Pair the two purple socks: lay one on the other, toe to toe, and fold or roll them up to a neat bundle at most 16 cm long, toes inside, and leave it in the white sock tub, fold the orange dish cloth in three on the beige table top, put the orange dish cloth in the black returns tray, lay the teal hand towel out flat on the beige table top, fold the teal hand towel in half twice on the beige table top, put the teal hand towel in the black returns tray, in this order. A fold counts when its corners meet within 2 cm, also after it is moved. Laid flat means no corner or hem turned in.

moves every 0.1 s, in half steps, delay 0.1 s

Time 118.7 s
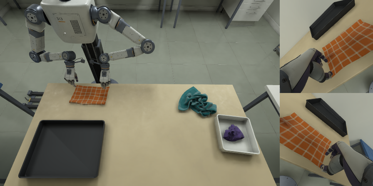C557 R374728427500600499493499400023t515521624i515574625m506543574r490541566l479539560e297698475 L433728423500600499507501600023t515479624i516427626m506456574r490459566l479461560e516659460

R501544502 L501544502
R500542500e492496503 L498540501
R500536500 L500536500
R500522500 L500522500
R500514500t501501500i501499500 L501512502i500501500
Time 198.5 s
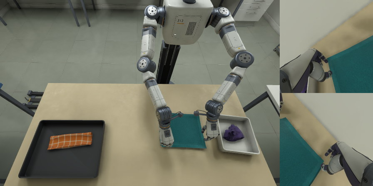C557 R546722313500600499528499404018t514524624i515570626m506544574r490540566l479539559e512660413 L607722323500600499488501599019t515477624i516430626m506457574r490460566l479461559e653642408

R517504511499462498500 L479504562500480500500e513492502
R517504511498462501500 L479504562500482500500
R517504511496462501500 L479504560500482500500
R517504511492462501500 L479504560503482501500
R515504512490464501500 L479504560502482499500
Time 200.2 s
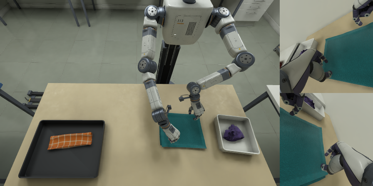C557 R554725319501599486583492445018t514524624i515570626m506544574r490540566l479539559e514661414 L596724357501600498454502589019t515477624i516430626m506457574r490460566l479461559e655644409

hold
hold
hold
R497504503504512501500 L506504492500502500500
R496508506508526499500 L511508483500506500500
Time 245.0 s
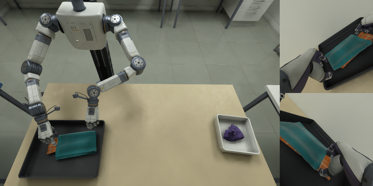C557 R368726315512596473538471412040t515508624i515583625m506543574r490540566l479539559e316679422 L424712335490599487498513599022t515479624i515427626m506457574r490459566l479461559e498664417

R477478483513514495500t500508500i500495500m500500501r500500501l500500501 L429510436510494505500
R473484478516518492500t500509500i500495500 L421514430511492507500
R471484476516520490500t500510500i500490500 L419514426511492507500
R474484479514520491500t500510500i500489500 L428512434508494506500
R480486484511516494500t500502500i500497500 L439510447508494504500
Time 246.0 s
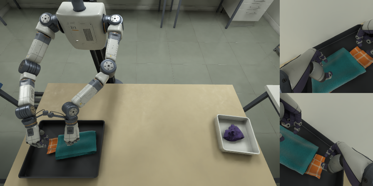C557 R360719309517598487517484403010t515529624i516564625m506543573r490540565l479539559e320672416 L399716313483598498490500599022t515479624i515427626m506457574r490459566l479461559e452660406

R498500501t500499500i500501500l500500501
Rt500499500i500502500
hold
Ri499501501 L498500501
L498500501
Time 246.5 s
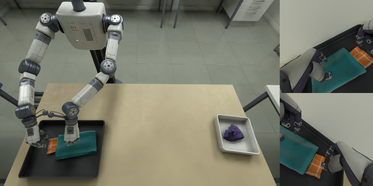C557 R360719309517598487517484403011t515528624i516566625m506543574r490540566l479539560e320672416 L399716313483599498490500599022t515479624i515427626m506457574r490459566l479461559e453660406

hold
hold
hold
R497524492 L504522499500496500500e496498501
R497550486500498500500 L506544498498492501500t500499500i500501500e490504501
R497560484 L506552498497492499500e483512506
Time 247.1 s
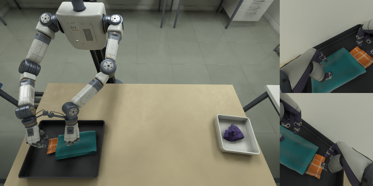C557 R359721308517598487517484403011t515528624i515566626m506543574r490540566l479539560e321673416 L399717313483599498489500599022t515479624i515427626m506457574r490459566l479461559e452660406

R497554486498498501500 L504550499497492499500
R497548492 L502546499496496501500
R499540498 L500536500496498501500
R500522500 L502522499
R500508500 L500508500498500501500
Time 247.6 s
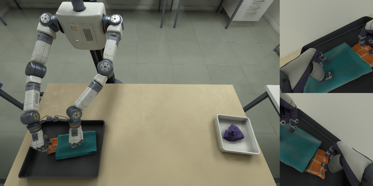C557 R359734306517598486518483403011t515528624i515566626m506543574r490540566l479539560e330674414 L400730312483598494484503599021t515478624i515428626m506457574r490459566l479461559e447664408

Rt500499501 L500502500
Rt500498501
Li499499500
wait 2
Rt500497501
L501502497
Rt500497500 Li500500499
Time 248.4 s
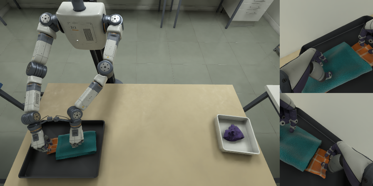C557 R359735306517598486518483403011t515529624i515566626m506543574r490540566l479539560e331674414 L400731313483598493484504599021t515478624i515428626m506457574r490459566l479461559e447665409

Lt500501500
Rt499496500 L499502498
hold
Lt500496499i500501500
R501504502499500498500t500501500i501496499 Lt501492499i501505500m500500498r500500498l500500498
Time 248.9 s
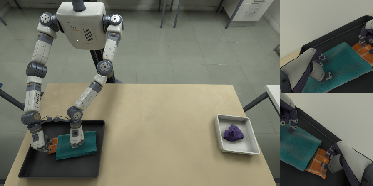C557 R359735305517598486518483403012t515528624i515566626m506543574r490540566l479539560e331674414 L400731312483598494484504599021t515479624i515428625m506457574r490459566l479461559e447665409

R499506504496500499500t500507499i501491498m500500498r500500499l500500499 Lt501488498i501509499m501500497r500500497
R498506505494500500500t500503500i500496500m500501500r500500501l501500500 Lm501500497l501500497
R498504507493500498500t501500500i499500500m500500501r500500501 Lt500495499i500505499m500500497r500500497
R498504507493500498500t501504499i501496499m500500499r500500499l500500499 Lt499500500i500501500m500500497r500500497l501500498
R498504507493500498500t501510497i502488496m500500497r500500497l500500497 Lt499502501i499499501m500500497r500500497l500500498
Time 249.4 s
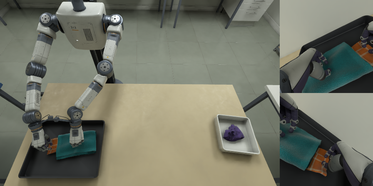C557 R359735306518597482518479404004t516533623i515561625m506544574r490540566l479539560e328677416 L400731312483598494484504599006t516468623i516436624m506457570r490459562l479461556e447665409

R499504509493500498500t501513496i502486495 Lt500503501i500498501m500499498r500499498l500499499
R499502509493500498500i502489496m500500497r500500497l501501497 Lt500502501m500499500r500499500
R498500507493500498500t500507498m500500497r500500497 Li500499500m500500502r500500501l500500501
R498500505493500498500m500500497r500500497l501501498 Lm500500503r500500502l500500502
R499500504t501508498i501493498m500500497r500500497l500500498 Lm500500503r500500502
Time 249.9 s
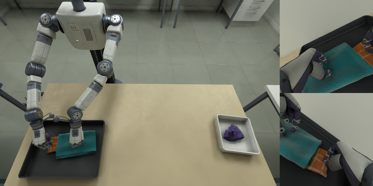C557 R358736308519595476518472406000t516541621i517552622m506544569r490540561l479540555e323681420 L400731312483598494484504599010t515470624i516434625m507456569r491459561l479460555e447665409

Ri501492497m500500497r500500497l500500498 Lt500501500r500500502l500500502
R501494497t499497503i499504503m500500507r500500506l500499505 Lm500500502
R501482491t499498503i499503503 Li500499500r500501502
R501478491t499500502i499501502 Ll500501501
R501488496t500504500i500496500 Lm500500501
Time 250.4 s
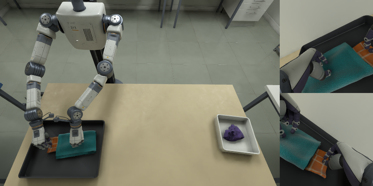C557 R358733307519595475518471406000t515540625i516555626m506544574r490540566l479539559e322680420 L400731312483598494484504599011t515471624i516433625m507456572r491460564l479460558e447665409

Rt500505500i501494499 Lt500501501i499499501
Rt500505500i501494499
Rt501505498
Rt501509497i502490497m500500498r500500498l500500499 Li500501500
Rt501511496i502489496m500500497r500500497l500500497 Lt500499500
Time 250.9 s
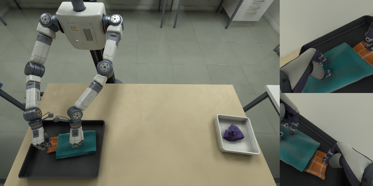C557 R358733307519595475518471406000t515541625i517552626m506544574r490540566l479539559e322680420 L400731312483598494484504599011t515471624i515433626m507457573r491460565l478461558e447665409

Rt501507498i501494498m500500497r500500497l501500497
Rt500505498i500496499m500500497r500500497 Li500501500
Rm500500497r500501498l500501498
Rl500501499
hold
hold
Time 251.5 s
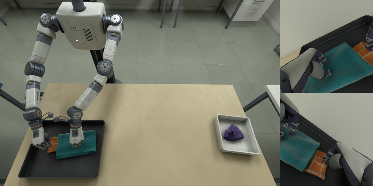C557 R358733307519595475518471406000t514540625i517551626m506544569r490541561l479540555e322680420 L400731312483598494484504599010t515470624i515434626m507457573r491460565l478461558e447665409

Rt501505498i501497499
hold
Rt501504498m500500501
Rt500503499i500500499r500500501l500500501
Rm500500502r500500502l500499502
Rm500500502
Rt500503499i500502500m500500502r500500502l500500502
Rm500500502
Rl500500501
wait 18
R500500500504502501500 Ll501500501
R499498498511504502500t500502499i500504501m500500501r500500501 Lt500502500i500499500m500500501r499500501
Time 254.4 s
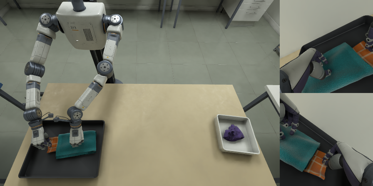C557 R358733307519595475518471406000t514538625i518550625m506544573r491541564l478539558e322680420 L400731312483598494484504599010t515470624i515434626m507457573r491460565l478461558e447665409

R499498498513504502500t500496499i498513502l500500501 Lt500505500i500497500l500500501
R499498498513504502500i499509501m500500501 Lt500506500i500496500m499500502r500500501
R499500498513504502500t500491500i498515501m500500501 Lt500505500
R499498496512504504500t500496500i499506499r500499501 Li500499500
R499502498514502504500t500493500i498511499 Lt500502500
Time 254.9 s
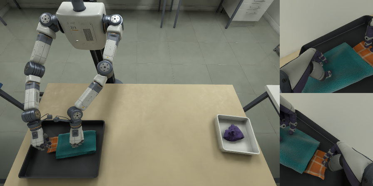C557 R358732307517597484515482403002t514534624i516559627m506544574r491541565l478539559e325677417 L400731312483598494484504599017t515475624i515430626m506457574r490460566l478461559e447665409

R499504498513502502500t500497500i499503499
R500514500509504501500t500496500i499504499
R502522499504502501500
R500520500503500501500
hold
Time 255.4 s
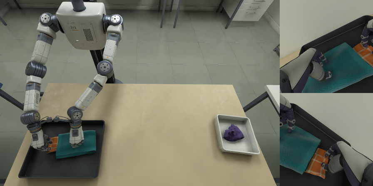C557 R358735307515599493513491401012t514528624i515566625m506544574r491540566l478539559e331674413 L400731312483598494484504599017t515476624i516430626m506457575r490460566l478461559e447665409

Rt501500501
Rt501503500i501496500m500500499r499500499
Rt502510498i502489498m500500497r500500497l501500498
Rt501503500i501497500m499500500r500501500l501500500 Lt499501501
Rt500496501i499503501m500500501r500500501
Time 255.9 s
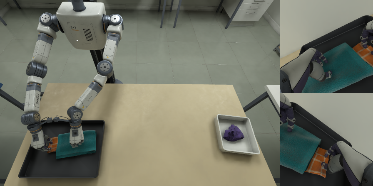C557 R358736307515599494513492401004t516533623i516560624m506544572r490540565l479539558e332673413 L400731312483598494484504599018t515476624i516430626m506457575r490460566l478461559e447665409

Rt499493502
Rt499492501l500500501 Lt500501500
Rt499493502
Rt499493501
hold
R498506501503500501500
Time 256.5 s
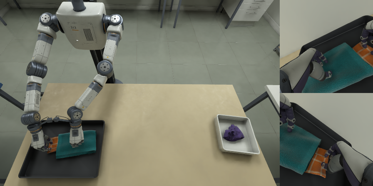C557 R358735307515599493513491401011t515528624i515565626m507544574r490540566l479539560e332673413 L400731312483598494484504599018t515476625i516430626m506457575r490460566l478461559e447665409

R498508501504500501500
R499508503506500500500t500502500i501495499 Lt500500499
R499506504504500501500t501511497i502487496m500500498r500501498l500500498
R498506507t502518495i503481494m500500497r500500497
R498506507t502517494i503484494m500500497r500500497l501500497
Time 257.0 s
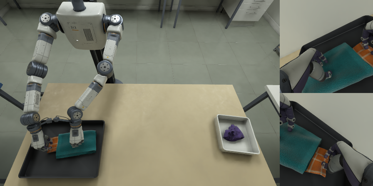C557 R358736308514599497513495401000t516537622i517553622m507544572r490540564l479539558e333672412 L400731312483598494484504599017t515476624i516430626m506457575r490460566l478461559e447665409

R498502505t501511496m500500497r500500497
R498500505t500511496m500500497r500500497l501501498 Lt500498500i500504499m500500499
R498500505i501490496m500500497r500500497l500500498 Lt501494499i501508498m500500497r500499498l501499498
R499500504502498499500i501489496m500500497r500500497l500500498 Lt501491499i501510498r500500497
R499500504t501511497m500500497r500500497l500500498 Lm500500497l501500497
